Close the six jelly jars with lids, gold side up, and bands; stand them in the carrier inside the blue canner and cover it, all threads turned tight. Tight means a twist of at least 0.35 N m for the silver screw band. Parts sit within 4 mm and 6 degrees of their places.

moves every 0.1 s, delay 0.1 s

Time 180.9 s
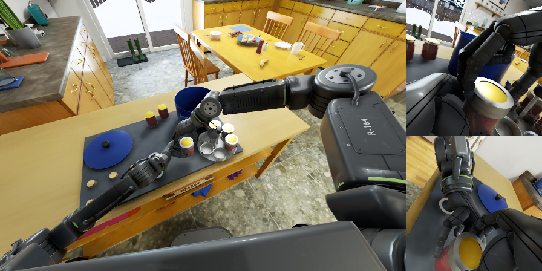C552 R483613332499600499400499497048t507509604i522569605m506570606r492536547l482535543e573544315 L482624331584545529533499405046t510489604i521431606m506430606r492465548l482466543e399609244

hold
Rt517534491m498481495
Rt518536490i495479496m498480495 Lt510459486m499526491
hold
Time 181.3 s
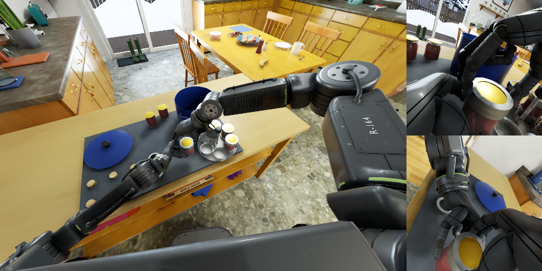C552 R483613331499600499400499500048t508509604i522569605m505570606r492536547l482535543e573543315 L482624331584545530534499406046t509489604i521431606m506430606r492464547l482465543e400610243

Rt518537489 Lt510463489i497522495m499523492
R501498501501497500500t518538489 L499500499501501500500t505482498i498510499m499511498
R501499501501489500500i496478495 L498500500501505500500t500501500i500499500m499500500
R501499501500487500500t517539488 L498500500501506500500m499499500
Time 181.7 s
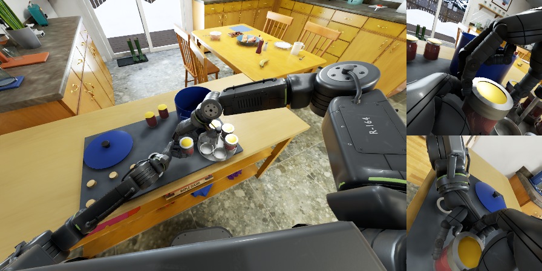C552 R483613332499600499400499496049t515508605i520570605m504569606r492536547l482535543e573544315 L482624331585545528532500405047t508490604i521431606m506430606r492464547l482465543e399609244

Rt510539488i497477495 Lt500501500i500498500m500498500
Rt498539489m501487496 Lt501500500i500497500m500497500
Rt491537491m502490498 Lt501502500i500496500m500496500
Rt489536491i499479496 Lt503509500i499491500m500491500r500500501l500502502
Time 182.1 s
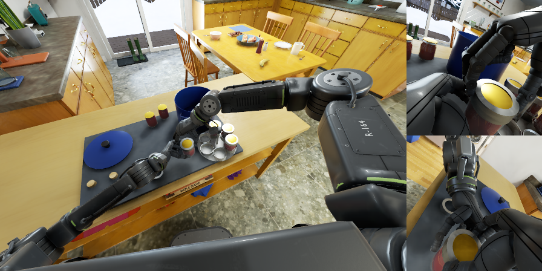C552 R483613332500600499401499488046t527508604i518570605m503565605r492536547l482535543e573547315 L482624331586545525528500404054t508494604i521428606m506427606r492464547l482465543e397607245

Rt489535491 Lt505511500i499490500m500491500r500502505l500501502
Lt505509500i499494500m499495500l500502505
Rt494534492i500480497m502486496 Lt503502500i500500499m499500499r500501503l500501503
R505498500 L495499499t500498500r500500502
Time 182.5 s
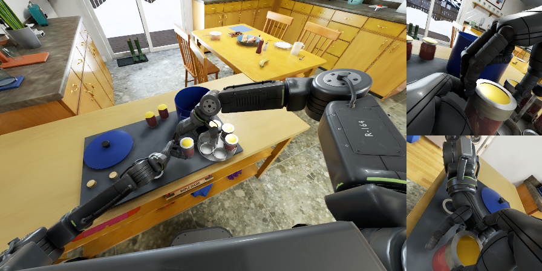C552 R483613332500600499401499488048t517508605i519570605m504568606r492536547l482535543e573547315 L482624331586545525529500404072t513504604i520420606m505420606r492466552l482467547e397607245

R513498502 L488499498t500496500r500500502l501500501
R525498503501506499500e520495493 L474497505500499500500l501500501
R536498503500513499500t500536490i498479496m500483495e530487488 L460495515500496501500r500500502
R544497502500519500500t501538490e538482483 L449493528500493501500r500500502l500500501
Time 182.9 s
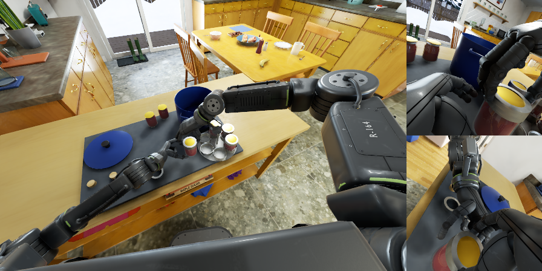C552 R489613333500600499400500492049t514508605i521569605m505568606r492536547l482535543e578546313 L476623332585545526529500404066t513500604i520421605m505421605r492466554l482467548e393604244

R548496501500523500500 L444492538499489501500l500500502
R549495499500525500500t502539489i497478496m500482495 L443490545499487501500
R549496498499527500500 L442490548499485502500
R548498498499526500500 L442489549499485502500
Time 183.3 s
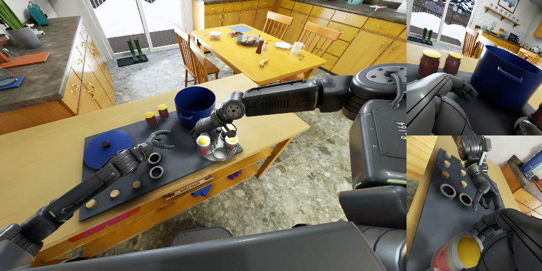C552 R503612333500600499402500518048t513508605i521569605m505568606r492536547l482535543e591540307 L458621346581546536540499409066t513500604i520421605m505421605r492466556l482467550e388598248

R548501498499525501500e540501471 L442490549499484502500e496486521
R541505498500519500500e533509475 L442489550499484502500
R530509498500513500500 L442490550499484502500
R518509498 L443491549500485502500
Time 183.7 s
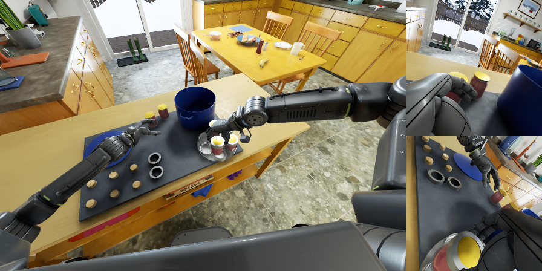C552 R516613333499600499408499539048t513508605i520569605m505568606r492536547l482535543e602541298 L440618362574548547555499416066t513500604i520421605m505421605r492466556l482467550e387593254

R509507499 L445495546500487502500
L455500538500490502500
L468506526
L482508515
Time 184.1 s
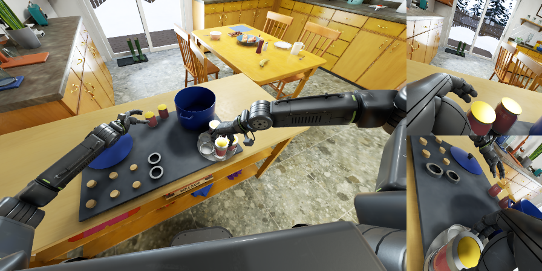C552 R519615333499600499409500542048t513508605i520569605m505568606r492536547l482535543e603542297 L425618375567550555564500423066t513500604i520421605m505421605r492466556l482467550e388590261

hold
R500498498
hold
hold
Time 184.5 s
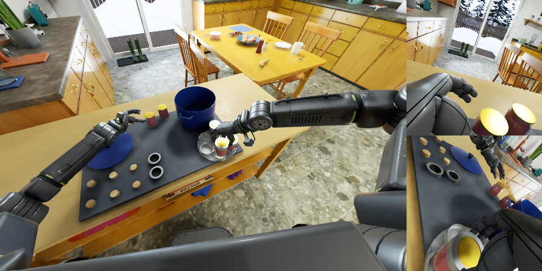C552 R519615333499600499409500542048t513508605i520569605m505568606r492536547l482535543e603542297 L423620377566550556565500424066t513500604i520421605m505421605r492466556l482467550e389590262

hold
hold
hold
R499499499
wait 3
R500502498503500499500
R500506499505500499500t501535491i497480496m501484495
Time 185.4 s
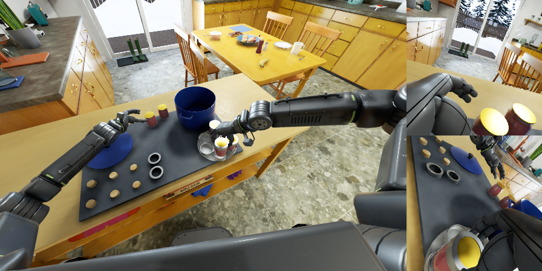C552 R518615333499600499409500542048t513508605i520569605m505568606r492536547l482535543e603542297 L423620377566550556565500424066t513500604i520421605m505421605r492466556l482467550e389591262

R500511498506500499500t501532493i498482497m501485496
R500515499t501530493i498483497m501486496
R500514499t502529494
R500513499t501522497i498488499m501490498
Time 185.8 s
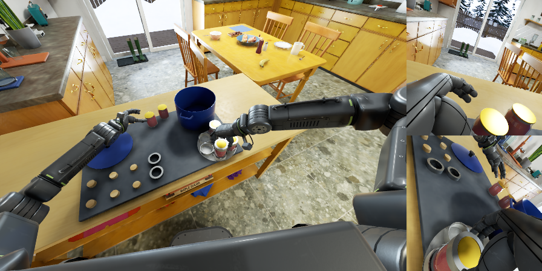C552 R518619333500600504409499542049t512508605i521569605m505569606r492536547l482535543e603545298 L423620377566550556565500424066t513500604i520421605m505421605r492466556l482467550e389591262

Rt500508500i499496500m500497500
R500504498500499500500t500500501i500501500m500501500
Rt500499500i500502500m500501500
Rt500499500i500502500m500502500
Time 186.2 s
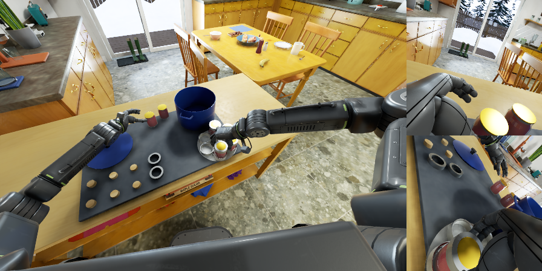C552 R518622333500600504409498541052t512505605i521570605m505570606r492536547l482535543e603546298 L423620377566550556565500424066t513500604i520421605m505421605r492466556l482467550e389591262

R500499499t500499499i500502500m500502500
Rt500495499i500505500m500506500r500499501l500499501
Rt501495499i499507500m500507499r500498503l500500502
Rt501497500i499504500m500504499r500499505l500499503
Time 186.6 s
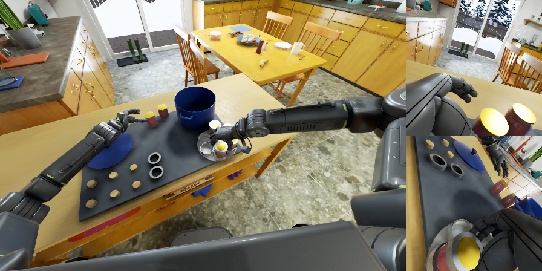C552 R518622333500600504409498541059t512503604i521574605m505574606r492535547l482535543e602546298 L423620377566550556565500424066t513500604i520421605m505421605r492466556l482467550e389591262

Rt501500500i499500500l501498503
Rt500502501r500500502l501498504
R500498499i500499500r500500503
R500493499l500500503
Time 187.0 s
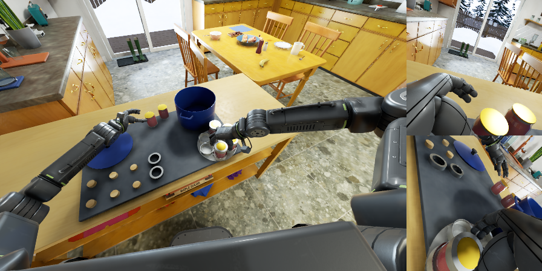C552 R518622333500600504409498541062t512501604i520576605m505577605r492534552l482533547e602546298 L423620377566550556565500424066t513500604i520421605m505421605r492466556l482467550e389591262

R497486498t500498500i500502500m500502500
R487480497500499500500r500500502
R473478496500498500500i500502500e482487514
R456486495500495500500e468490525
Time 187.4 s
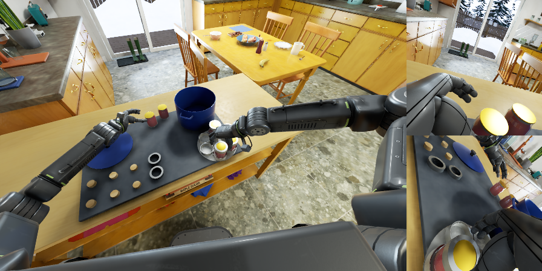C552 R516618333500600504409498541065t512501605i520578605m505578605r492534555l482533550e601544299 L423620377566550556565500424066t513500604i520421605m505421605r492466556l482467550e389591262

R442497494499493500500e454496533 L500500499
R433507493499490500500e442504537
R429512493499489500500e437509535
R427514492499489500500e434511531
